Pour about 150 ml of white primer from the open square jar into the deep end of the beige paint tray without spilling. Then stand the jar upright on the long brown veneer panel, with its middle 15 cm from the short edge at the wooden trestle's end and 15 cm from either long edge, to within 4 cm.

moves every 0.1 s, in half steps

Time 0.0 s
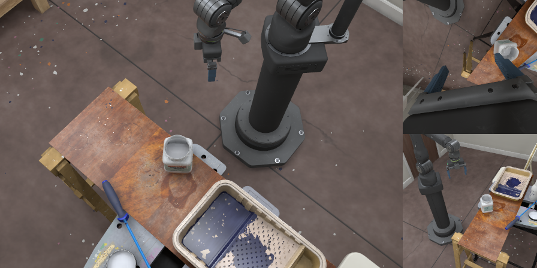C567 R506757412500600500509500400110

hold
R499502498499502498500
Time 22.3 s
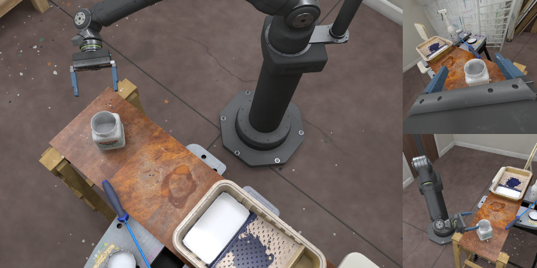C567 R420784400515526405401500484110

hold
hold
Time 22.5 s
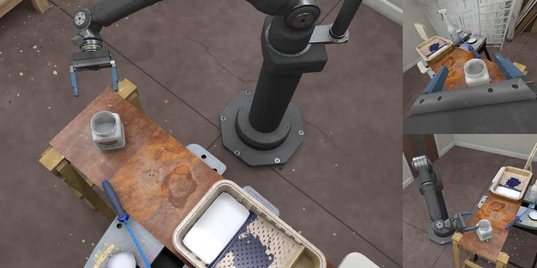C567 R420784400515526405401500484110

hold
hold
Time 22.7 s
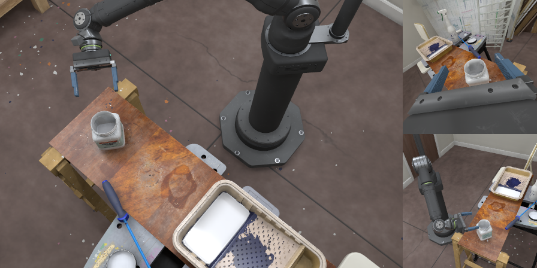C567 R420784400515526405401500484110

hold
hold
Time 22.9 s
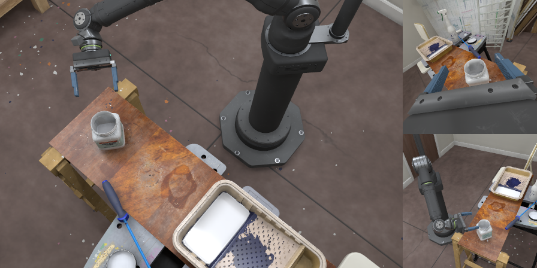C567 R420784400515526405401500484110

hold
hold
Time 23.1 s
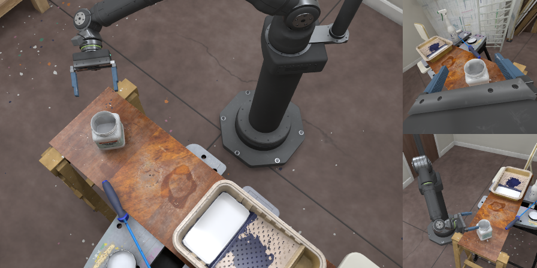C567 R420784400515526405401500484110

hold
hold
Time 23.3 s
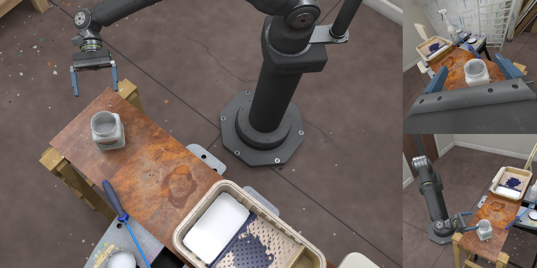C567 R420784400515526405401500484110

hold
hold
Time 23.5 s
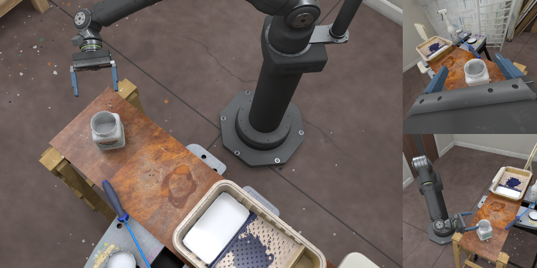C567 R420784400515526405401500484110

hold
hold
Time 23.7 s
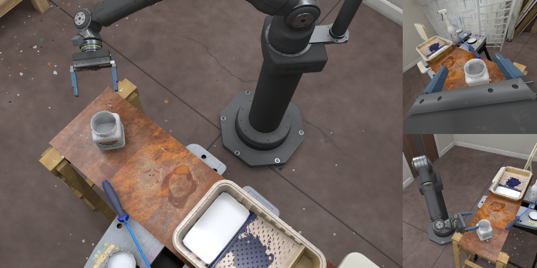C567 R420784400515526405401500484110

hold
hold
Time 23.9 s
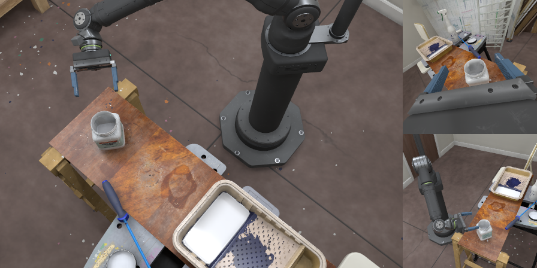C567 R420784400515526405401500484110

done
